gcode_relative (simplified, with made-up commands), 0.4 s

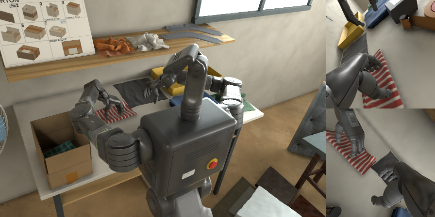R 533 -189 935, 1 0 -100, 96 28 1, 57, tips 15 11 124, 21 83 125, 4 83 125, -13 84 121, -28 86 110. L 589 4 848, 1 0 -100, -7 100 0, 66, tips 15 -6 125, 21 -87 126, 4 -87 126, -13 -88 121, -27 -87 109. Base. Camera -518 483 1805, 65 -47 -60, -52 -85 10

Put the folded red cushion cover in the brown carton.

T1 G91 G1 X7.2 Y0.0 Z-4.1 A0.0 B0.3 C0.0 S57.0
T2 G91 G1 X7.2 Y-0.1 Z-4.8 A0.0 B0.4 C0.0 S65.6
M100 (base) 45.7 -0.1 -0.1
